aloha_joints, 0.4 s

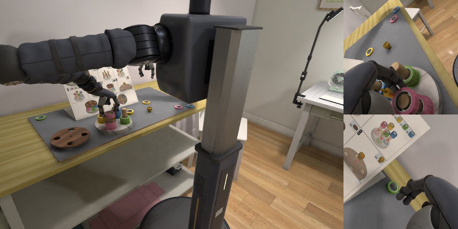R joints 65 44 -72 99 55 -60 31, 598 -154 163, 0 0 -100, 91 42 0, 59, tips 15 10 125, 24 84 125, 6 84 125, -10 41 66, -22 39 59. L joints 66 79 -93 127 95 -42 -44, 342 225 110, 0 0 -100, -16 99 0, 41, tips 15 -19 124, 24 -75 126, 6 -74 125, -10 -42 58, -22 -41 53. Torso joints 765. Base. Camera -491 569 550, 67 -59 -45, -64 -77 4
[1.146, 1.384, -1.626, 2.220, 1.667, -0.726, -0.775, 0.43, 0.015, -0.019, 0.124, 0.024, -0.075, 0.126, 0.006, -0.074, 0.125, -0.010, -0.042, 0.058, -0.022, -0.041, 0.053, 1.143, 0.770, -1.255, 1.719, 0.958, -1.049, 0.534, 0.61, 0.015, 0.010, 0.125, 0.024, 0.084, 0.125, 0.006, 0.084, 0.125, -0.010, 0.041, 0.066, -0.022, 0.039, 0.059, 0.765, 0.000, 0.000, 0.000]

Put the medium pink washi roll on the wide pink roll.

[1.094, 1.352, -1.650, 2.175, 1.635, -0.671, -0.801, 0.27, 0.015, -0.026, 0.123, 0.023, -0.071, 0.125, 0.006, -0.071, 0.124, -0.010, -0.042, 0.057, -0.022, -0.041, 0.052, 1.143, 0.770, -1.255, 1.720, 0.958, -1.049, 0.534, 0.62, 0.015, 0.009, 0.125, 0.024, 0.084, 0.125, 0.006, 0.083, 0.125, -0.010, 0.041, 0.066, -0.022, 0.039, 0.059, 0.765, 0.000, 0.000, 0.000]
